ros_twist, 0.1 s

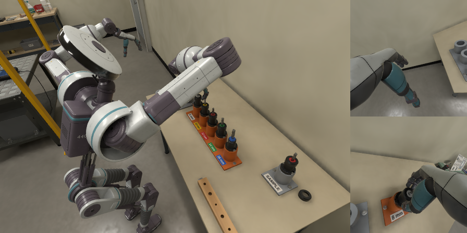R 672 -42 166, 0 0 -100, 45 -89 0, 55, tips 21 20 153, 33 96 154, 9 96 154. L 603 587 329, 0 0 -100, -100 0 0, 119, tips 22 14 152, 30 -130 154, 6 -130 154. Camera -47 -740 916, 44 59 -68, 74 -66 -10

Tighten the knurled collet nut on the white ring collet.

right_twist: {linear: {x: 0.000, y: 0.000, z: 0.000}, angular: {x: 0.00, y: -0.02, z: 2.02}}
right_gripper: {position: 0.056}
right_thumb: {thumb_x: 0.000, thumb_y: 0.000, thumb_z: 0.000}
right_index: {index_x: 0.000, index_y: 0.000, index_z: 0.000}
right_middle: {middle_x: 0.000, middle_y: -0.017, middle_z: 0.004}
left_twist: {linear: {x: 0.000, y: 0.000, z: 0.000}, angular: {x: 0.00, y: 0.00, z: 0.00}}
left_gripper: {position: 0.119}
left_thumb: {thumb_x: 0.000, thumb_y: 0.000, thumb_z: 0.000}
left_index: {index_x: 0.000, index_y: 0.000, index_z: 0.000}
left_middle: {middle_x: 0.000, middle_y: 0.000, middle_z: 0.000}
